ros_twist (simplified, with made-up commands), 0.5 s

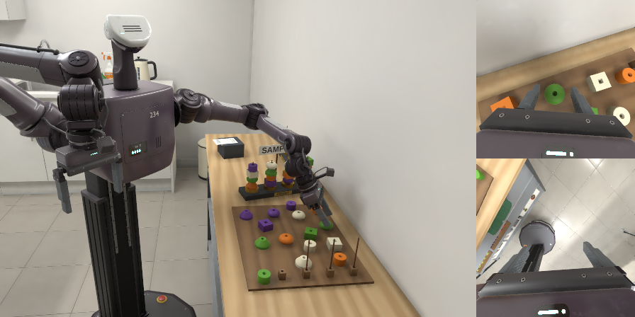R 332 -294 318, 0 0 -100, 0 -100 0, 110. L 593 390 52, 54 20 -82, 34 -94 0, 62. Base. Camera 994 -640 702, -57 73 -38, 78 62 3

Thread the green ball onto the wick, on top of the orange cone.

right_twist: {linear: {x: 0.000, y: 0.000, z: 0.000}, angular: {x: 0.00, y: 0.00, z: 0.00}}
right_gripper: {position: 0.110}
left_twist: {linear: {x: -0.001, y: -0.001, z: -0.048}, angular: {x: 0.00, y: 0.00, z: 0.00}}
left_gripper: {position: 0.062}
cmd_vel: {linear: {x: 0.000, y: 0.000}, angular: {z: 0.000}}
